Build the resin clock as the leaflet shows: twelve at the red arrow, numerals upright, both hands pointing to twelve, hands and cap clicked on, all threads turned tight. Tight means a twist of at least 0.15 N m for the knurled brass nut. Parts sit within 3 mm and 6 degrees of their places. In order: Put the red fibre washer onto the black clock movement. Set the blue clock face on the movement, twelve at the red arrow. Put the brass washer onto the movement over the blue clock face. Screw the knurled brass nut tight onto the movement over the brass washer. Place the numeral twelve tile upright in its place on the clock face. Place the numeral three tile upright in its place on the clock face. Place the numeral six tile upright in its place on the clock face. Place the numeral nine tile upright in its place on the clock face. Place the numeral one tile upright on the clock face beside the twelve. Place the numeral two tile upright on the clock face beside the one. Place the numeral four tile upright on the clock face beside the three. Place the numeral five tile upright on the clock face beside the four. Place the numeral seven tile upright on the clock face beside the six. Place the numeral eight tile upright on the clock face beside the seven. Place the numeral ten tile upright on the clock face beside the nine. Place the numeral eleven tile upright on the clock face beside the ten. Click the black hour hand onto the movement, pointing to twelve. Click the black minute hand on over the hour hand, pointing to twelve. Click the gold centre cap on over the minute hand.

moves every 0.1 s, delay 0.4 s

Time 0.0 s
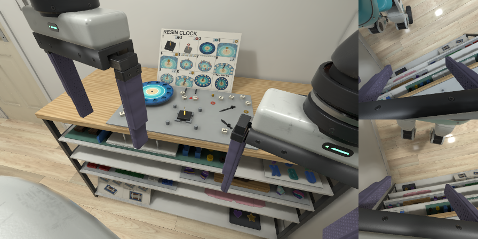C541 R535572279500600500417500555128e601515244 L472557308500600500417500555128e398498299 E533541

hold
B500500503
B501500509
B502500518
B503500528
L499500500 B504500537
B504500545
B505500552
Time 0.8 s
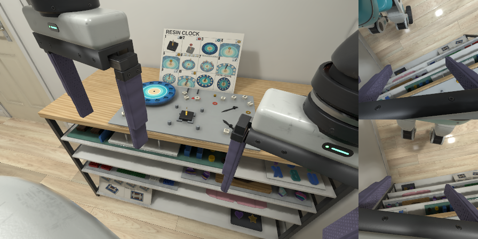C541 R535572279500600500416500555128e601515244 L472556308500600500417500555128e398498300 E533541

R499500500 B506501559
B507501565
R499500501 B507500570
L499500500 B507500574
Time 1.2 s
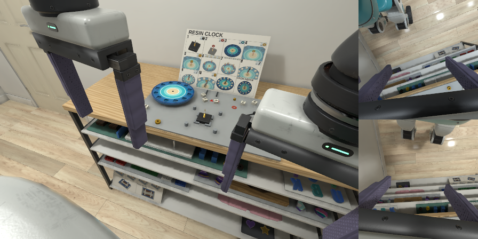C541 R535572279500600500417500555128e601515242 L471556308500600500416500555128e399498301 E533541

B507501577
B508501578
B508500579
B508500578
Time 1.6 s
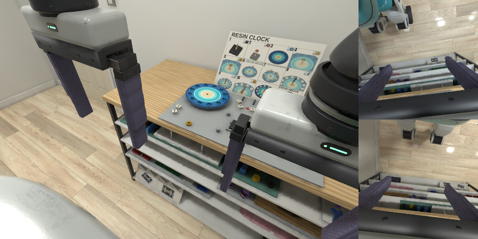C541 R535572280500600500416500555128e601515241 L471557308500600500416500555128e399498302 E533541

B507501577
B507501574
B507500571
B507500566
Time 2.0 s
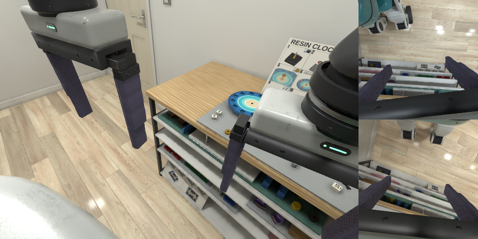C541 R535572280500600500416500555128e601515241 L471557308500600500416500555128e399498302 E533541

B506501560
B505501554
L500500500 B504500547
B504500538
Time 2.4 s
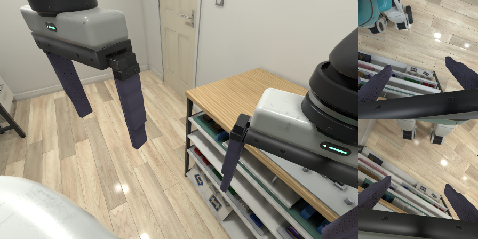C541 R535572280500600500416500555128e601515241 L471557308500600500417500555128e399498301 E533541

R501500499 B503500529
R501500500 B502500521
L500500500 B501500512
L501500500 B502500503
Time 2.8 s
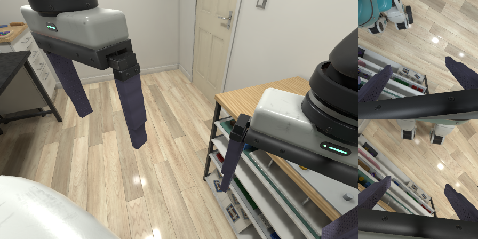C541 R535572280500600500417500555128e601515245 L471556308500600500417500555128e397498299 E533541

B509500494
B520500485
B532499477
R502501502 L502501502 B543499470
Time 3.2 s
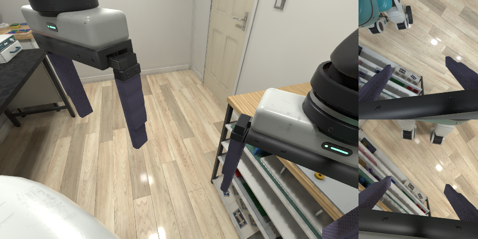C541 R535572280500600500416500555128e601515244 L472556308500600500417500555128e397498299 E533541

B551498465
B557498460
B561498457
R501500500 B563497455
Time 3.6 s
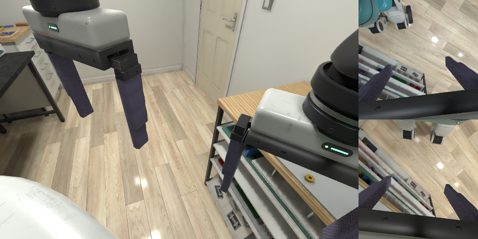C541 R535572280500600500417500555128e599515244 L472557309500600500417500555128e396498296 E533541

B563497455
B560498457
R500500499 B554498461
B547498467
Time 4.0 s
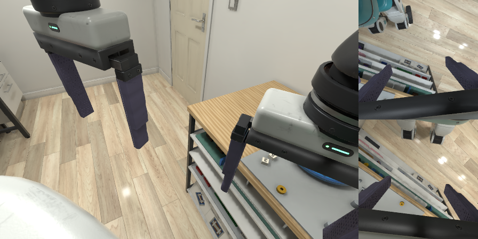C541 R535572279500600500417500555128e598515243 L472557308500600500417500555128e394498295 E533541

B539499473
B529499479
B517500487
R498499499
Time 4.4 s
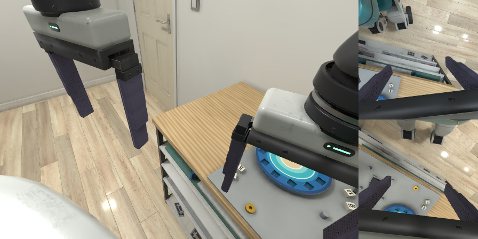C541 R535572279500600500417500555128e599515243 L472557308500600500417500555128e395498295 E533541

L498499498
hold
hold
hold
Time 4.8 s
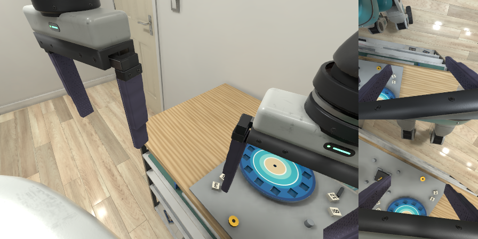C541 R535572279500600500417500555128e600515244 L472557308500600500416500555128e397498298 E533541

hold
hold
E497500
E482503
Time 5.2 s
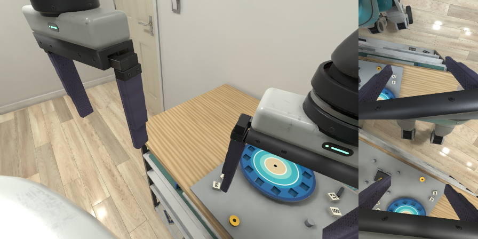C541 R535572279500600500417500555128e601515244 L472556308500600500417500555128e397498299 E533541

E455508
E422514
E392519
E370523
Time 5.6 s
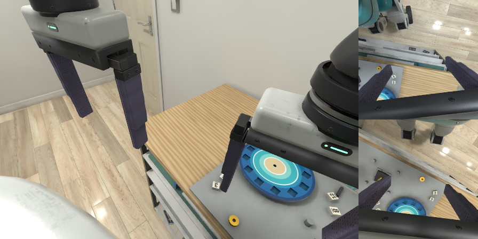C541 R535572280500600500416500554128e601515245 L471556308500600500416500554128e397498298 E532541

E359525
E360525
E374522
E398518
